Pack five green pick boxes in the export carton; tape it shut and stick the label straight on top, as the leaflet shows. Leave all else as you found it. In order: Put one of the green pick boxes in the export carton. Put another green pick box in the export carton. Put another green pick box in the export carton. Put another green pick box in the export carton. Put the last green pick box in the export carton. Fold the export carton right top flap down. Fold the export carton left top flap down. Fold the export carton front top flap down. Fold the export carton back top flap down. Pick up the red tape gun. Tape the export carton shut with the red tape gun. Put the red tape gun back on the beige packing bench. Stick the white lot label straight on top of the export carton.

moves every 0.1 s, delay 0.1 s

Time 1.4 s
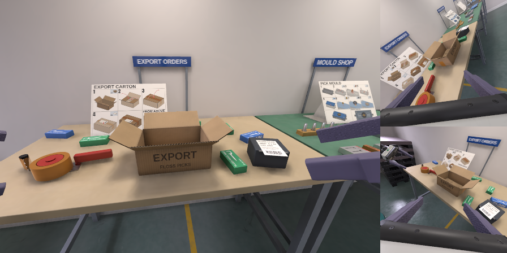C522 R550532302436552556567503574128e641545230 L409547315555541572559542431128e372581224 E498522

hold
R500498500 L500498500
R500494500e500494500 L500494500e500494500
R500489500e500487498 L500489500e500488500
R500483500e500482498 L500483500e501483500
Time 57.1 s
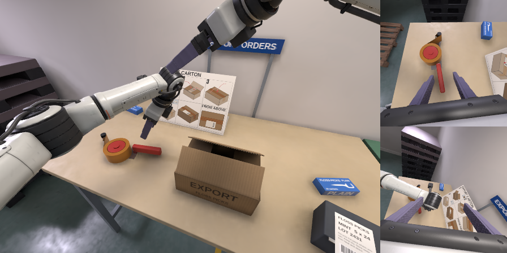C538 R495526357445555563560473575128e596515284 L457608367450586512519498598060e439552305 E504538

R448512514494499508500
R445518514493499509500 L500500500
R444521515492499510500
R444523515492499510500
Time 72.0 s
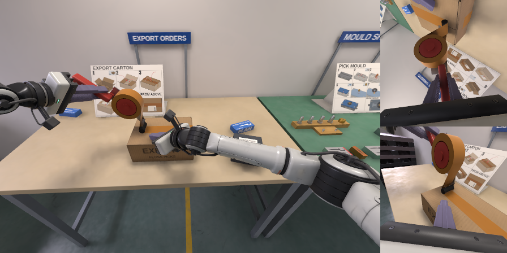C538 R463605364434548558566500575000e575569293 L419565381536536586432573498022e369540253 E504538

L474507501
L480506501
L485508502
L493512502
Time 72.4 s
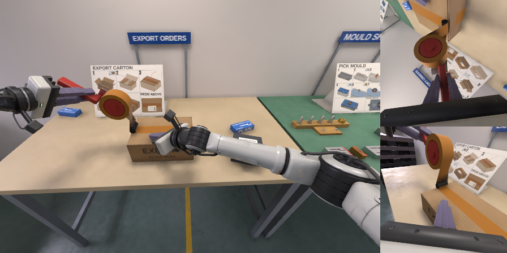C538 R463605364434548558566500575000e575569293 L408566381536534587435576498022e368541249 E504538

L498514501499500503500
hold
hold
hold
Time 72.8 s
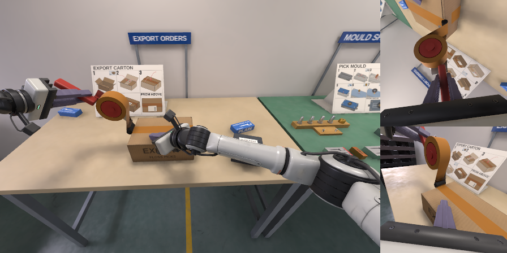C538 R463605365434548558566500575000e575569293 L406568381535534587434575497022e368542249 E504538

hold
L508511502
L511513502
R502509501 L511519502
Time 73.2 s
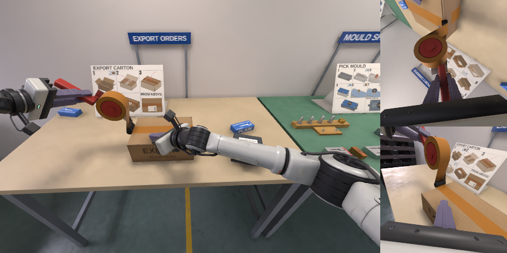C538 R463605365434548558566500575000e576569293 L406568381535534587434575497022e368542249 E504538

L509526502
L508532502498501502500
L505519505
L503512500
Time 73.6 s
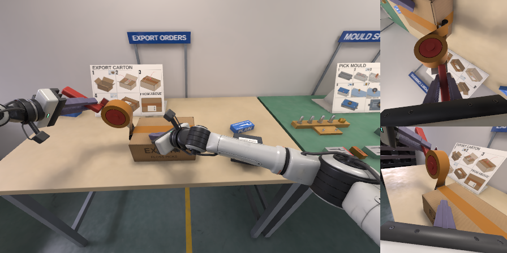C538 R463604364434548558566500575000e575568292 L408577381534536587431573497022e368543249 E504538

L503512499
L503508501
L504504501500500498500
Re499499500 L508496500500500502500e501491503
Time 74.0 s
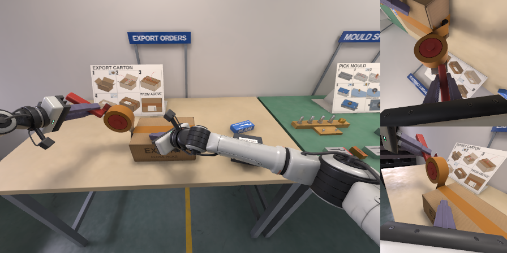C538 R463605364434548558566500575000e575568292 L408582381535536587431573497022e368544251 E504538

L514492500499500506500e503485505
L517487501500500509500e503486507
L517489500499500511500
L515489500500500510500
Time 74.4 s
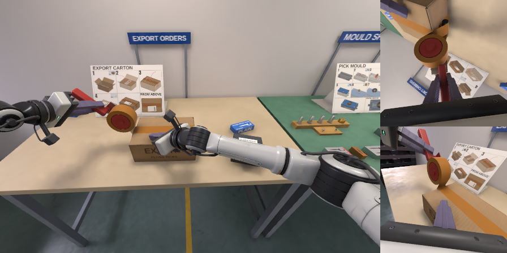C538 R463605364434548558566500575000e575568293 L413579382529541586422563496022e369539253 E504538

L513491501500500509500
L505490501500500505500
L494485500
L484483499
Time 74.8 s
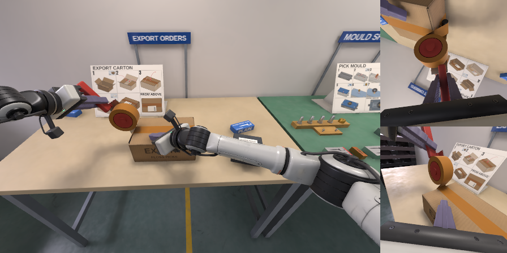C538 R463605364434548558566500575000e575568292 L416574381524545586415553496022e370537255 E504538

L481482500
L485487501501500499500
L494493501
hold
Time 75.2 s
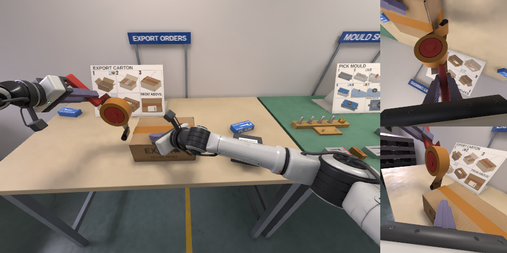C538 R463605364434548558566500575000e575568293 L410568381524545586415553496022e369537253 E504538

hold
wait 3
L499500501
hold
L500500501
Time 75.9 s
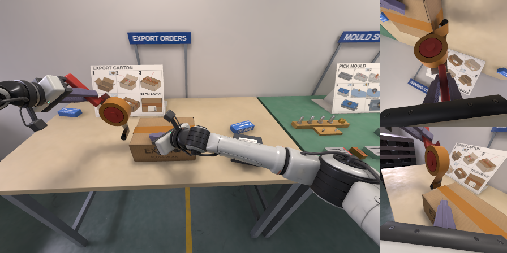C538 R463605364434548558566500575000e575568293 L410568381524545586415553496022e369537252 E504538

hold
hold
R506492499496502501540 L495482502500497495500
R511477497493504504500 L491466505499494490500
R519474493489507513500 L494465509498489482500
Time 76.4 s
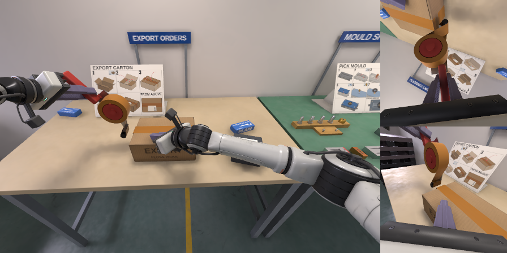C538 R466600363434549557568506573000e578567292 L408562382524544587419558492022e369536252 E504538

R527487488485510520500 L498475512498484476500
R532496488483511523500e535524478 L500480514497482473500e505491511
R533496488482511524500e534523475 L500481514497482473500e506489512
R532495488482512524500e531525472 L499480513497482472500
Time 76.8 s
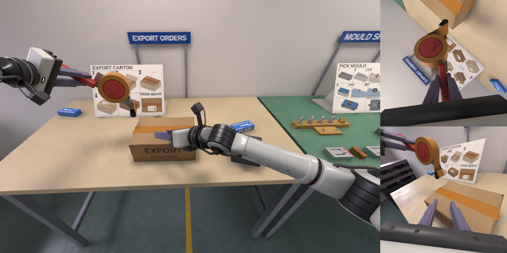C538 R477597359429542557571540558040e589573286 L407553388518541590446580474022e370534255 E504538

R532496488483512523500e527525470 L500482512497482472500
R532496488483512523500e525524468 L499481512497482472500
R533496488482512524500 L499483511497482472500
R533496488482512524500 L497488507496481473500
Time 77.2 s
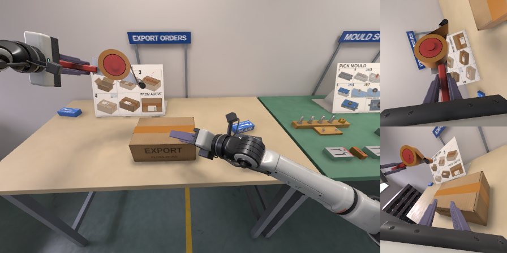C538 R491595354427532560558576530040e601583274 L407545393508540591491592461022e374529261 E504538

R533496489483511524500 L495494503496481473500
R533497489483511523500 L491501498496481474500
R533496489483512523500e513516463 L488509493495481474500
R533496488483512523500e510514462 L486516488494481475500
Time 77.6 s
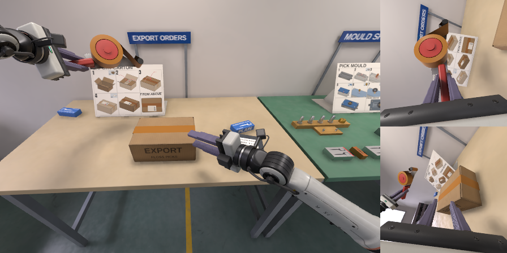C538 R506593349428523565529596498040e609592258 L403545394497546589538583459022e376528266 E504538

R531497489484511522500e507513464 L484522483493480476500
R519498494490507514500e503508478 L482529478492480476500
R507500498 L479535474491480477500
L478538472491480477500
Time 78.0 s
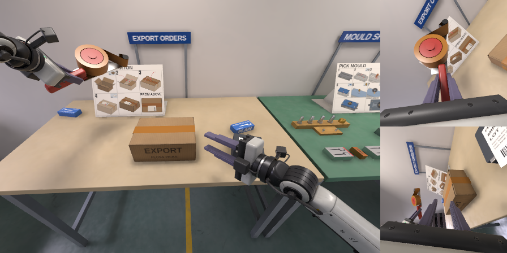C538 R517592345432518571503597478040e612597244 L396556386489559580575557468022e375529264 E504538

L479539471491480477500
L480538471491479477500
L480538471491479477500
L480538471491480478500
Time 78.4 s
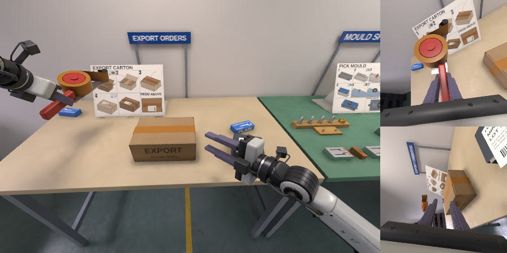C538 R517592345432518571503597478040e613597244 L387574373489575566597523490022e372534259 E504538

L481535472492481480500
L489520483496488487500
L496505495
L501498500
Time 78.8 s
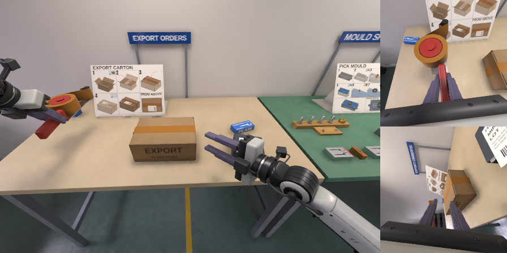C538 R517592345432518571503597478040e613597244 L381586364495583555599498511022e370537253 E504538

hold
hold
L500498500502500502500
R499500500
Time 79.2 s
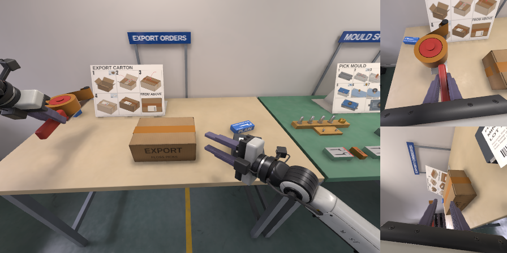C538 R517592345432518571503597478040e613597244 L381586364495583555599499511022e369538253 E504538

hold
hold
R500499499
hold
hold
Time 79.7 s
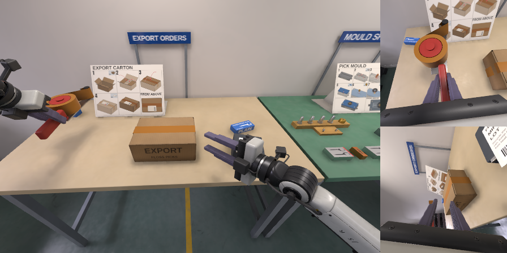C538 R516592345432518571503597478040e612598244 L381586364494583556599500511022e369538253 E504538

R484501516506496489460 L517477492499509505500e501491500
R468501533512492477500 L534457483496519510500
R463499539515491473500 L542447481496523513500
R464500537515490473500 L541451480495522513500
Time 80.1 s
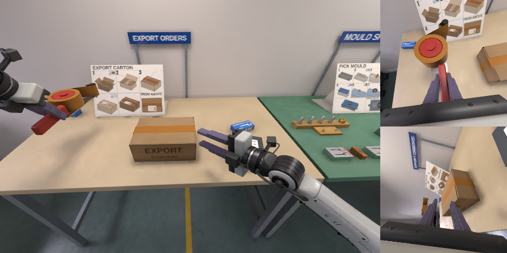C538 R509592352431523569520597487040e608595255 L388577361496584553600507497022e370534254 E504538

R464500532515490473500e473472550 L542452483496524513500
R464500527515491473500e471471544 L544456485496525514500
R463501520516491472500 L545460488496527515500
R463501513516490472500 L545463491496528515500
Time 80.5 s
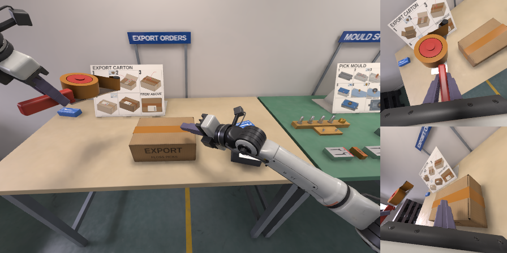C538 R493592366433535565557581514000e596584277 L406558353496588547589524461022e374526260 E504538

R462500505515490473500 L545467495497528516500
R462499498515491473500 L545471499498528516500
R462500491515491473500e465476520 L544476502499528517500e529475521
R463500488515491473500 L543480505500527517500e530477519
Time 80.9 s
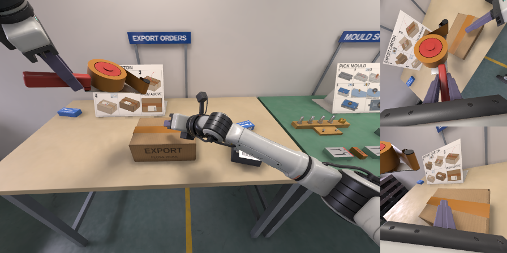C538 R476593369440546566579546540000e581574289 L425544351494590542556538427022e385515271 E504538

R466503488514492476500 L544485509501527517500e532480519
R471508490511493480500 L545488512502527517500e533483519
R482521493506495487500 L546492515502527517500e535486519
R493530496503498495500 L547496518503526517500e536489518
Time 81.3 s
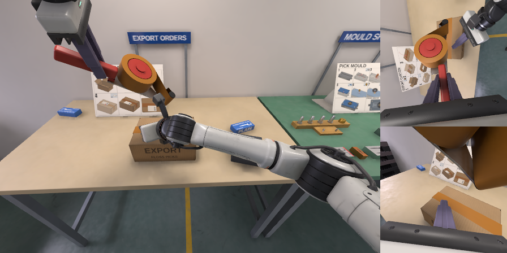C538 R462594365450552569583506555000e566565294 L445537355487589545510546412022e399505280 E504538

R499531499 L548499520504526518500e537492516
R500522500 L550501520504526519500e539494515
R500511499 L551504520505526519500e540497515
R501509499 L552507522505526518500e539500513
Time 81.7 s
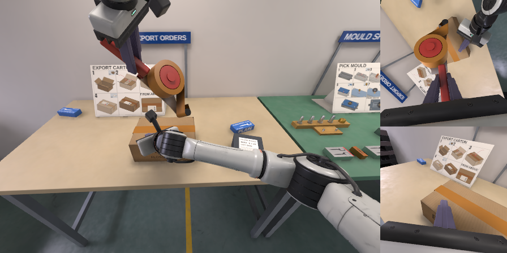C538 R459605364451552570582500557000e563570293 L466537363481583553462544419022e417501288 E504538

R502509500498500499500 L553511523506525518500e540503512
L555514522506525519500e541505510
L556516521507525519500e541507508
L555519520507524518500
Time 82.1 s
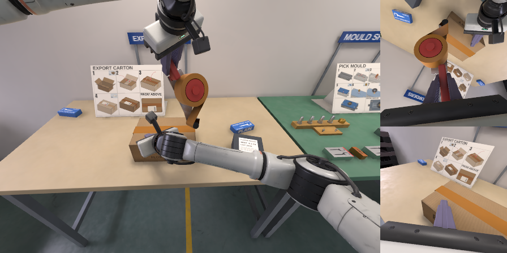C538 R459605364451551570582500558000e564571293 L489542373480572566423530444022e436502294 E504538

L554522519507523518500
L555525519508522518500
L556526518508522518500
L553524516507520517500
